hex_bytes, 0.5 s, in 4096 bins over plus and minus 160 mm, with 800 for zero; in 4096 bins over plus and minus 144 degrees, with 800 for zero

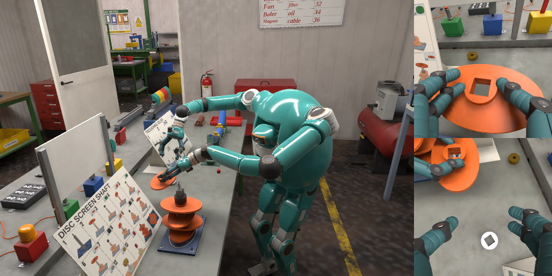R -212 603 1250, -30 81 -51, -92 -9 39, 69, tips 0 -43 145, 12 43 147, -12 43 146. L -219 628 1094, -87 49 2, 11 15 98, 45, tips 0 27 147, 12 -39 147, -12 -32 149. Base. Camera 1580, -1 38 92, 100 4 0

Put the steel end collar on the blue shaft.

36C8C7B8384280E7AE737800800800800800800800800800A9C4403ED81A7F87EFC28800800800800800800800800800800800800
